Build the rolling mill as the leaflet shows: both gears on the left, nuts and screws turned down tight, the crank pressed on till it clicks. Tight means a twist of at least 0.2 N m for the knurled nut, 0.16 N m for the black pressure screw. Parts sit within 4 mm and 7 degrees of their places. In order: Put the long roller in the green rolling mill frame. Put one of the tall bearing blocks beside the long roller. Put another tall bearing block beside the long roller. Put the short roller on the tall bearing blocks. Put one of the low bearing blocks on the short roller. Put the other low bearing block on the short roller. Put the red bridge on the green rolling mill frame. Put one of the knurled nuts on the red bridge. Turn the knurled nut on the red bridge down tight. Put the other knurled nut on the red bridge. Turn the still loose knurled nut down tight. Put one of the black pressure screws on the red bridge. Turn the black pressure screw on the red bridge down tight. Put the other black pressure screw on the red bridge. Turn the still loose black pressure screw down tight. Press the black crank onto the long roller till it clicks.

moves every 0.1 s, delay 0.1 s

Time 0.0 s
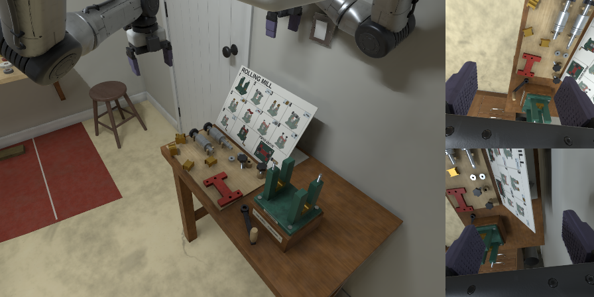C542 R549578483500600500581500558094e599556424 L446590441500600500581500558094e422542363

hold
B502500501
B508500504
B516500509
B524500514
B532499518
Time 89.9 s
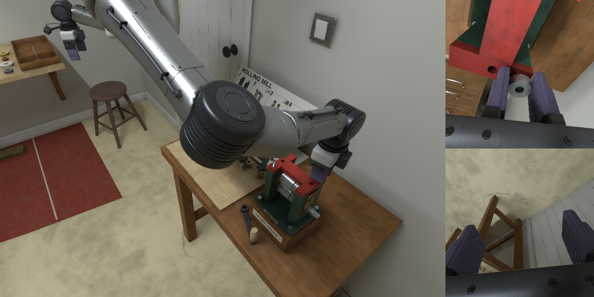C542 R338622543500600500489500599094e414601558 L563632370500600501580499560026e497559330

L500502500500559500500
L500502500500558501500
L500502500500558501500e497510503
L501502500500558501500
L501502500500559501500
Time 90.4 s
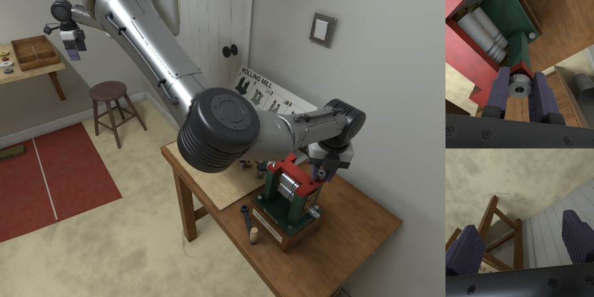C542 R338622543500600500489500599094e414601558 L564632370500600501592500462026e496563330

L501502500500558500500
L501502500500558500500e496510504
L501502500500558500500
L501502500500559500500
L501502500500559501500e500502501
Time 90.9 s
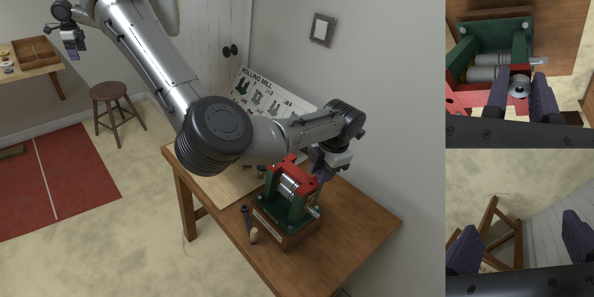C542 R338622543500600500489500599094e414601558 L564632370500600500515500401026e494566332

L500502499500558500500
L500502499500558500500e500500500
L500502499500558500500
L500502500500559500500
L500502500500559500500e500500500
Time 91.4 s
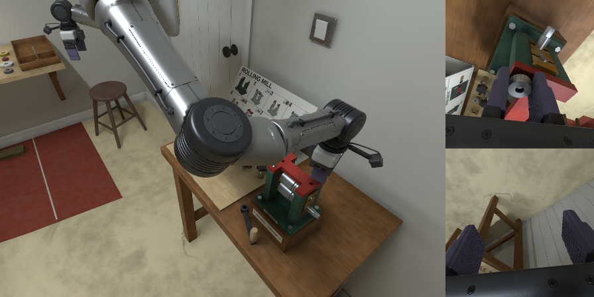C542 R338622543500600500489500599094e414601558 L564632370500600500423500437026e494567332

L500502499500558500500
L500502499500558500500e500501500
L500502500500559500500e501498499
L500502500500558500500
L500502500500554500510
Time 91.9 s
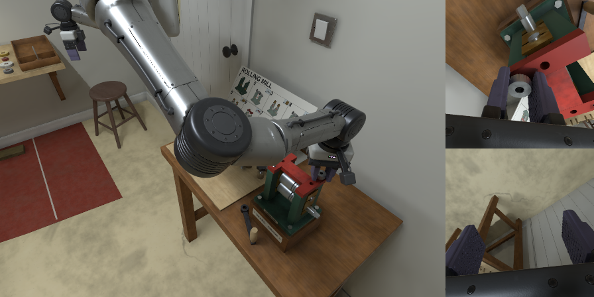C542 R338622543500600500489500599094e414601558 L563632370500600500406500534026e494566332

L500502500500536500508
hold
hold
hold
L500501500
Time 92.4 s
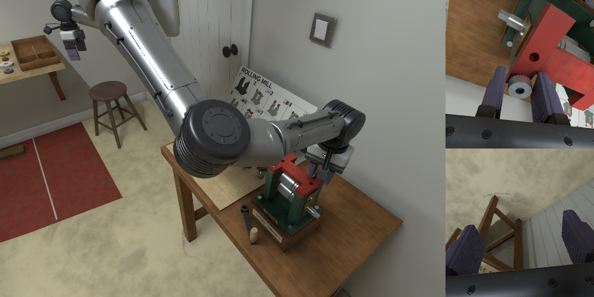C542 R338622543500600500489500599094e414601558 L564632370500600500421500561034e493568332

L500500500501497500500
L500500500501478500500
L500500500500458500500
L500499500500448500500
L500499500500446500500
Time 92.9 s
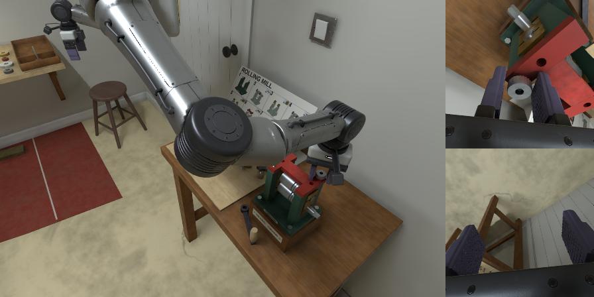C542 R338622543500600500489500599094e414601558 L563632370500600501401500517034e494565331

L500500499500445499500
L500500500500445500500
L500500500500445500500
L500499500500445500500
L500499500500445500500e501496499
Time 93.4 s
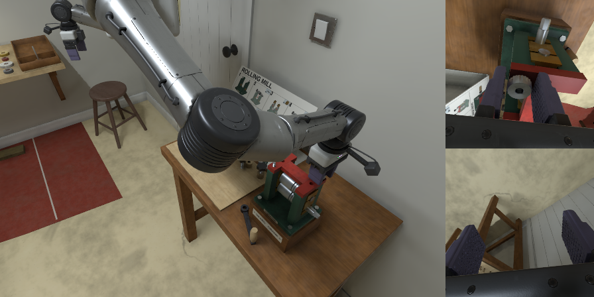C542 R338622543500600500489500599094e414601558 L563632370500600501431500427034e497561330

L500500500500446500500
L500501500500445500500
L500500499500445499500
L500499499500445499500
L500499501500445500500
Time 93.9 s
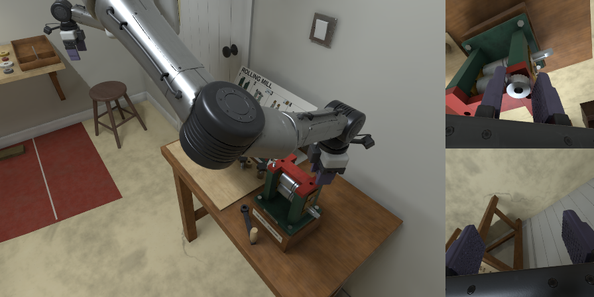C542 R338622543500600500489500599094e414601558 L563632370500600501522500402034e498558329

L500500501500445500500
L500500500500446500500e502497500
L500500499500446500500
L500500500500445500500
L501499500500445500500
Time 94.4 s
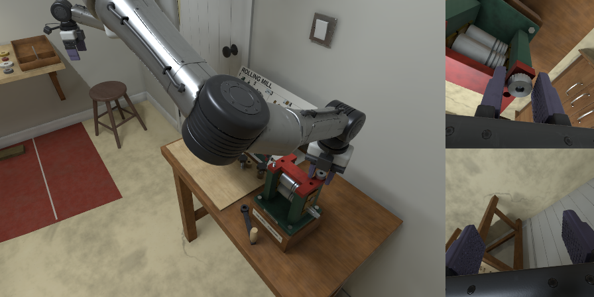C542 R338622543500600500489500599094e414601558 L563632370500600501593500464034e499556329

L500499500500445500500e499501500
L500500500500445499500e497505500
L499501501500445499500
L500500500500445500500
L501499499500449500466
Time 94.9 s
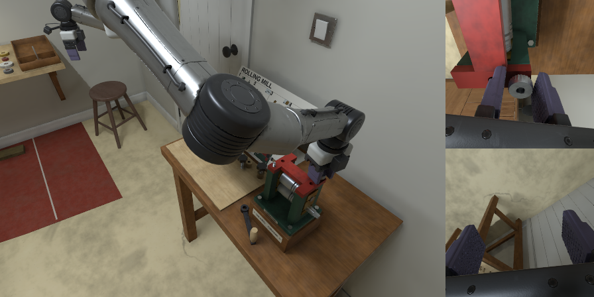C542 R338622543500600500489500599094e414601558 L563632370500600500581500558034e499555329

L500500499500467500500
hold
hold
L500500500500500500500
hold
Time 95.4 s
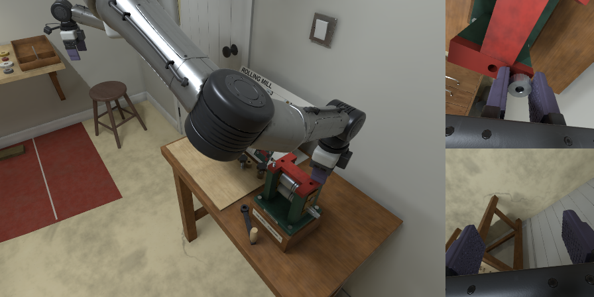C542 R338622543500600500489500599094e414601558 L564632370500600501561499579026e500554329

hold
hold
L499500499500522500500e497505500
L499500499500544500500
L499500499500554501500
L500500500500555501500
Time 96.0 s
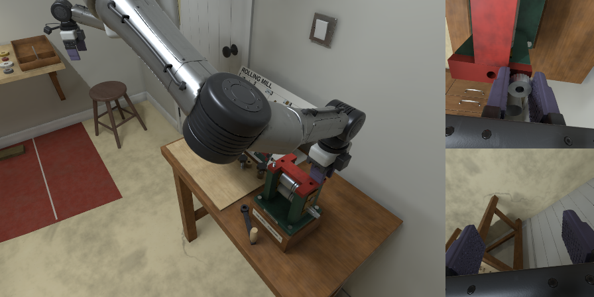C542 R338622543500600500489500599094e414601558 L564632370500600501591499541026e499556329

L500500500500555501500
L500500500500555500500
L500500500500555501500e496508501
L500500499500555501500
L500500500500555501500
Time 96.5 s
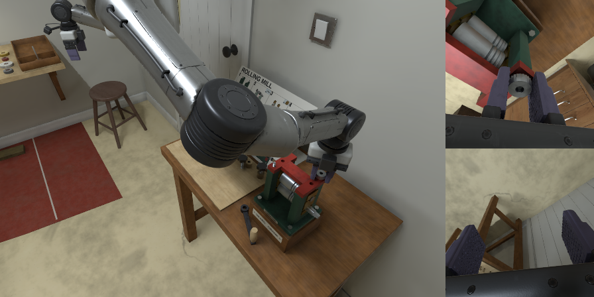C542 R338622543500600500489500599094e414601558 L563632370500600501585500447026e498559330

L500500500500555500500
L500500500500555500500
L500500499500555501500
L500500499500555501500e496508502
L500500499500555500500
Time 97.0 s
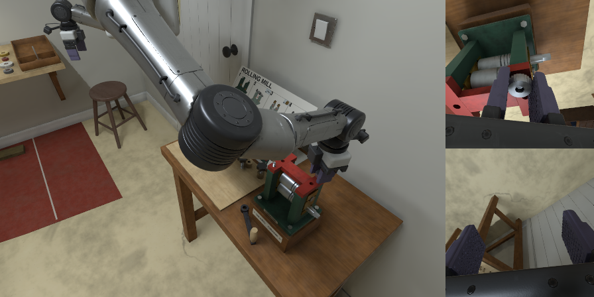C542 R338622543500600500489500599094e414601558 L563632370500600500503500400026e496561330

L500500499500555500500
L500500499500555500500
L500500499500555500500
L500500499500555500500e495509502
L500500499500555500500
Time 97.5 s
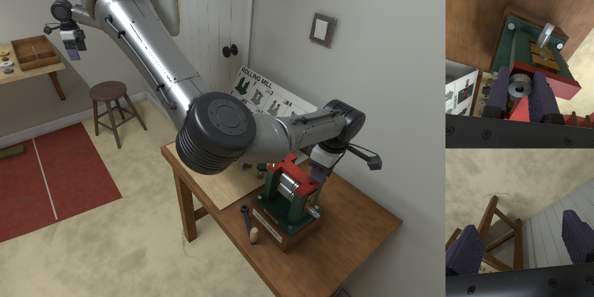C542 R338622544500600500489500599094e414601558 L563632370500600500418500442026e495565331

L500500499500555500500
L500500499500554500500e500500500
L500500499500555500500
L500500499500555501500
L500500499500551501510
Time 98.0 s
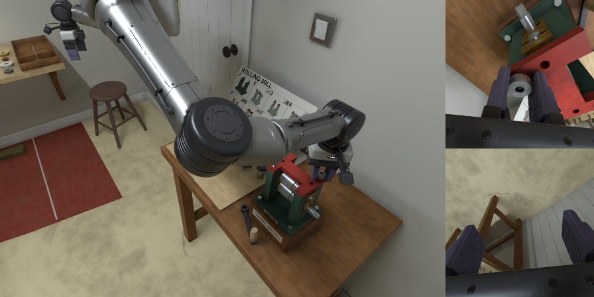C542 R338622544500600500489500599094e414601558 L564632370500600500407500536026e494567332

L500500499500533500508
L499500499500513500500
hold
L500500501501496500500
L500500501501478500500
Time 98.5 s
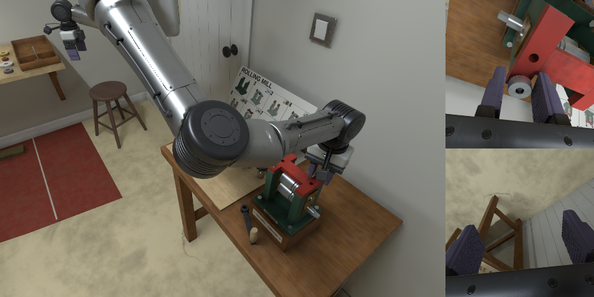C542 R338622543500600500489500599094e414601558 L563632370500600501420500560034e493568332

L500499500500458500500
L500499500500447500500
L501500500500445500500
L500501499500446500500
L500500500500445499500e502495498
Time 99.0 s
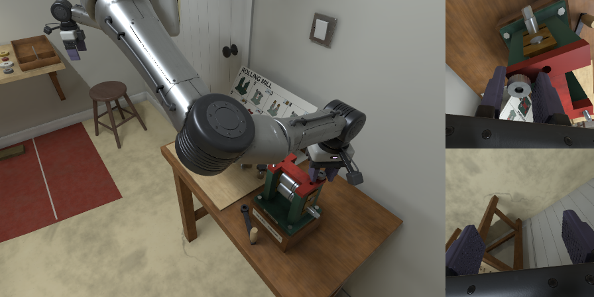C542 R338622543500600500489500599094e414601558 L563632370500600501402500478034e495564331

L500499500500445499500
L500500500500445500500
L501500500500446500500
L500500500500445500500
L500500500500445500500e502496499
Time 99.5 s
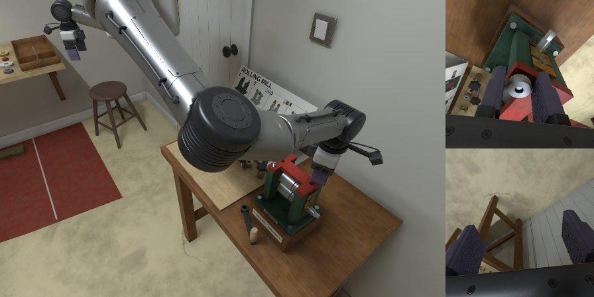C542 R338622543500600500489500599094e414601558 L563632370500600501464501407034e497560330

L500500500500445500500
L500500500500446500500
L500499500500445500500
L500499500500445500500
L500500500500445499500
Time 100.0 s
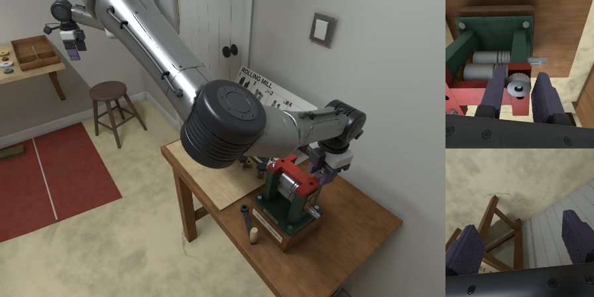C542 R338622543500600500489500599094e414601558 L563632370500600500558500418034e498558329

L500500500500445499500e501497499
L499500500500445500500
L500500500500446500500
L501500500500446500500
L500500500500445500500e501498500
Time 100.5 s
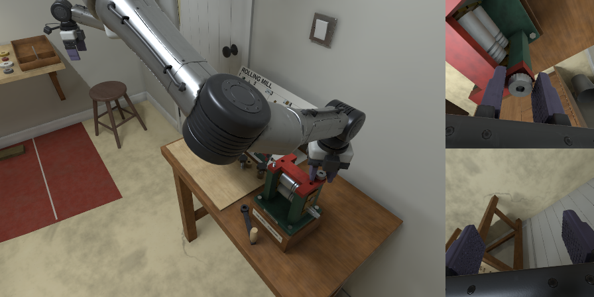C542 R338622543500600500489500599094e414601558 L564632370500600501600500502034e499555329

L500500500500445500500e498504501
L500500500500445500500
L500501500500449500500
L500500500500467499500
hold
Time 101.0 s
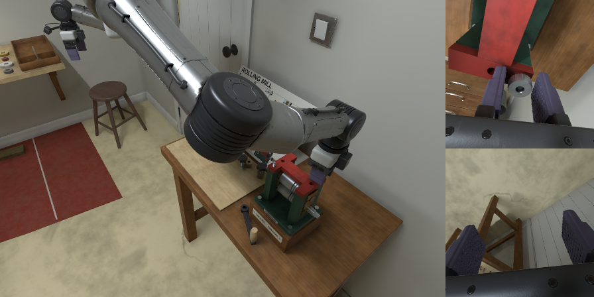C542 R338622543500600500489500599094e414601558 L563632370500600500563500578034e500555329

L500499500500498500500
L501500500500500500466
hold
L499500500
hold
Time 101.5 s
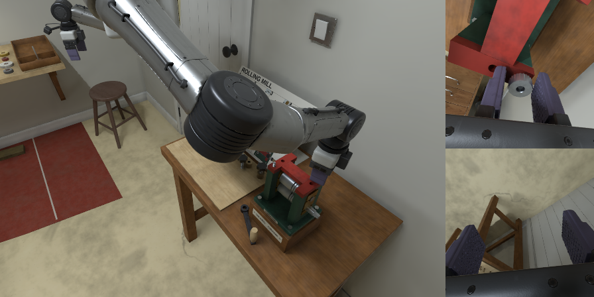C542 R338622543500600500489500599094e414601558 L563632370500600500561499579031e500555329

hold
L500500499
hold
hold
L500500499500522501500
L500500499500544501500e497507501
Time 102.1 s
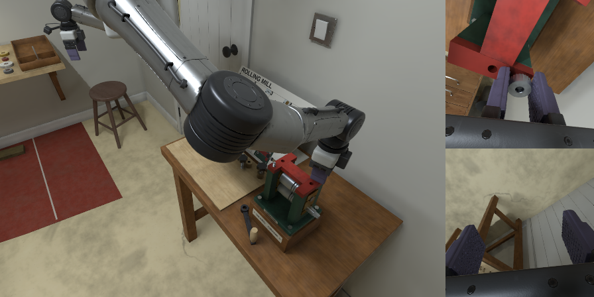C542 R338622543500600500489500599094e414601558 L563632370500600501569499572026e500555329

L500500499500554500500
L500500499500554500500
L500500499500555500500
L500500499500555501500
L500500499500555501500e497507501
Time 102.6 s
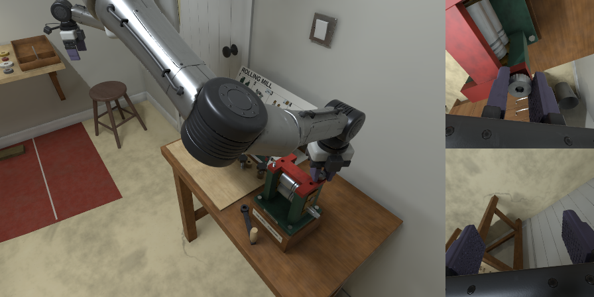C542 R338622544500600500489500599094e414601558 L564632370500600501599500483026e498558329

L500500499500555501500
L500500499500555501500
L500500499500555501500
L500500499500555501500e496507502
L500500499500555501500
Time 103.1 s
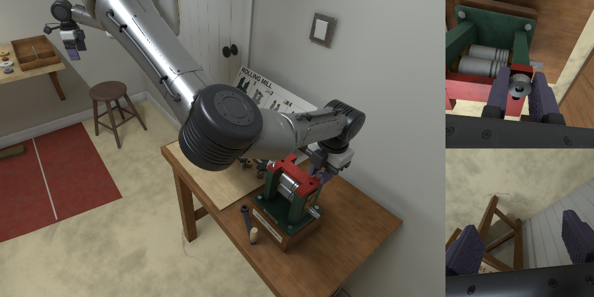C542 R338622544500600500489500599094e414601558 L564632370500600500541500409026e497561330

L500500499500555501500
L500500499500554500500
L500500499500554500500
L500500499500555500500e495509502
L500500499500555500500
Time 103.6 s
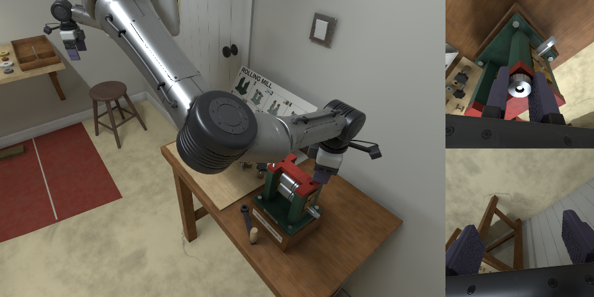C542 R338622544500600500489500599094e414601558 L564632370500600500447500415026e495564331

L500500499500555500500
L500500499500555500500
L500500499500555500500e499501500
L500500499500555500500
L500500499500555500500
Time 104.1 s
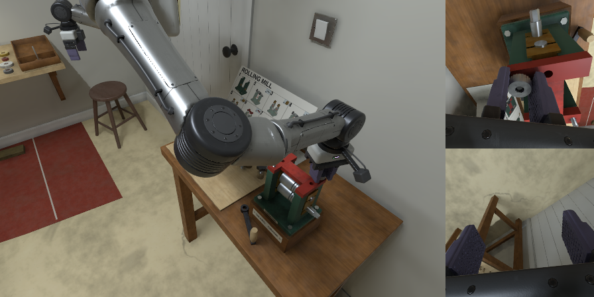C542 R338622543500600500489500599094e414601558 L564632370500600500400500497026e494567332

L500500499501555500500
L500500499501551500510
L500500499500533501508
L500500499500513501500
hold
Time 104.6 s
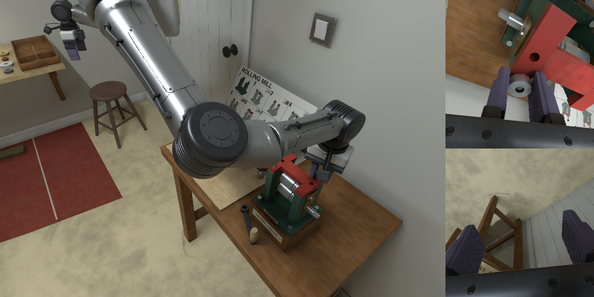C542 R338622544500600500489500599094e414601558 L563632370500600501421500562026e493569333

hold
hold
L500500501500496500500
L500500501500478500500
L500500501500458500500
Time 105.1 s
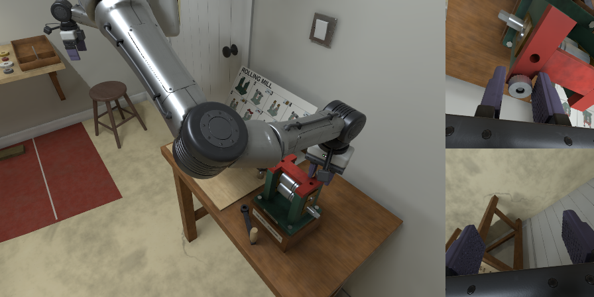C542 R338622543500600500489500599094e414601558 L563632370500600501414500552034e493568332

L500500500500447500500
L500500500500446499500
L500500500500445499500e502495498
L500500500500445500500
L500500500500445500500
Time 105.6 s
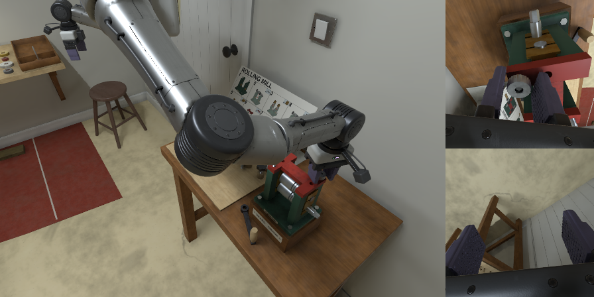C542 R338622543500600500489500599094e414601558 L563632370500600500409500459034e495565331

L500499500500446500500
L500500500500446500500
L500500500500445500500
L500500500500445500500e502496499
L500500500500445500500
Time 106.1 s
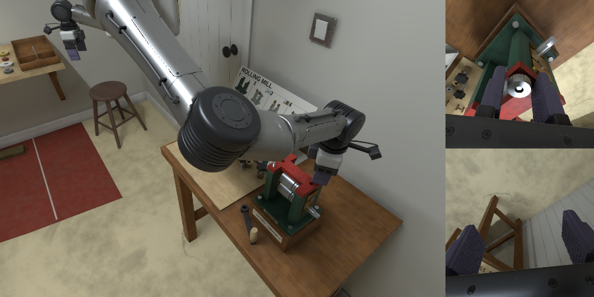C542 R338622543500600500489500599094e414601558 L563632370500600500483501401034e496561330

L500500500500445500500
L500499500500445500500
L500500500500446500500
L500500500500446500500
L500500500500445499500e501497499
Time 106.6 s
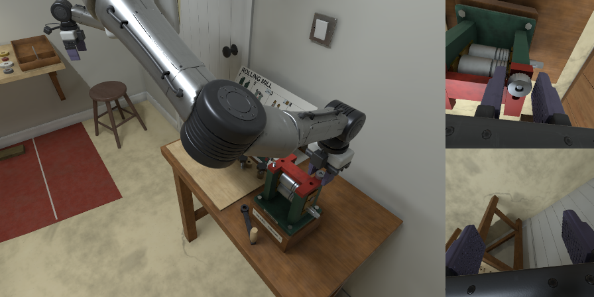C542 R338622543500600500489500599094e414601558 L563632370500600500572500431034e498558330

L500500500500445499500
L499500500500445500500
L500499500500445500500
L501500500500445500500
L500500500500445500500e501499500
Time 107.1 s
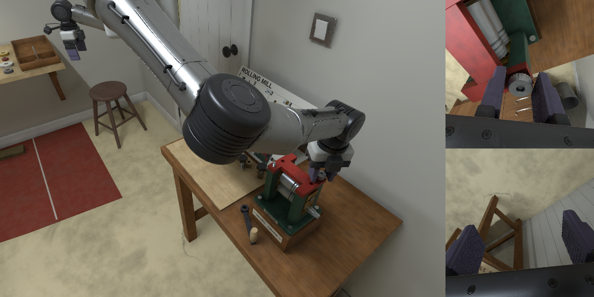C542 R338622543500600500489500599094e414601558 L563632370500600501597500522034e500555329

L500500500500446500500e497505500
L500500500500449500500
L500501500500467500500
L501500500500487500500
hold
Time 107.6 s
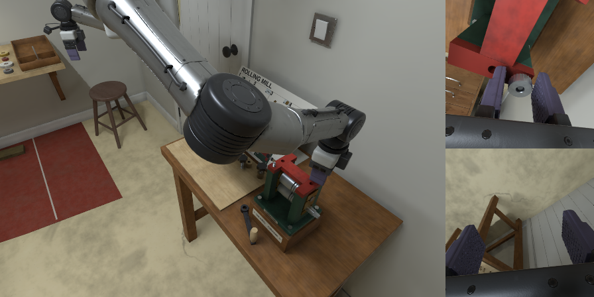C542 R338622543500600500489500599094e414601558 L564632370500600500561500579034e499556329

L499500500500500500466
hold
hold
hold
L500500499
hold
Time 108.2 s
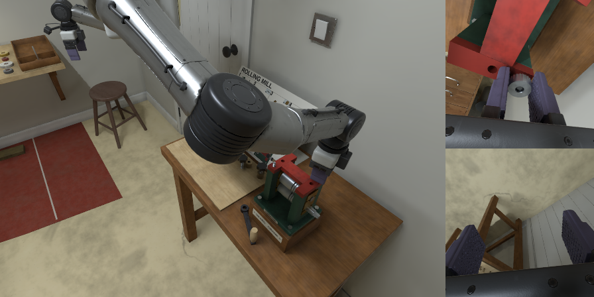C542 R338622543500600500489500599094e414601558 L563632370500600501561500579026e499556329

hold
hold
L500500499500522500500
L500500499500544500500
L500500499500554500500e495507500
L500500499500555500500
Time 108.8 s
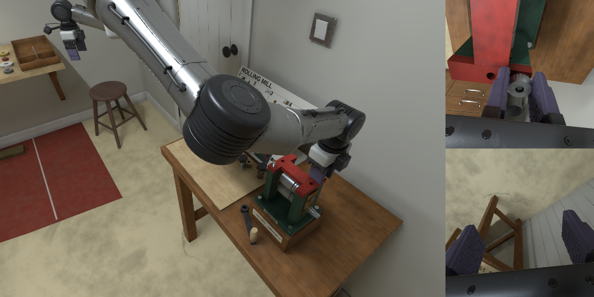C542 R338622543500600500489500599094e414601558 L563632370500600501591500541026e499557329

L500500499500556500500
L500500499500556500500
L500500499500555501500
L500500499500555501500e495508501
L500500499500555501500
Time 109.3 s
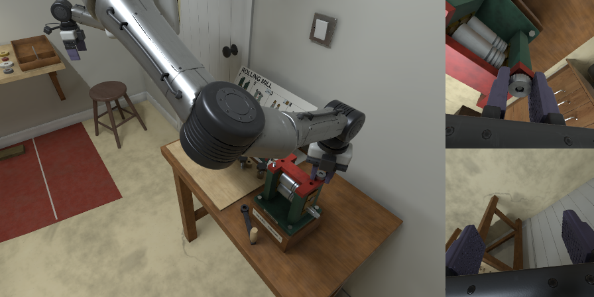C542 R338622543500600500489500599094e414601558 L564632370500600501584500446026e497560330

L500500499500556501500
L500500499500555500500
L500500499500555500500
L500500499500555500500
L500500499500555501500e495509502
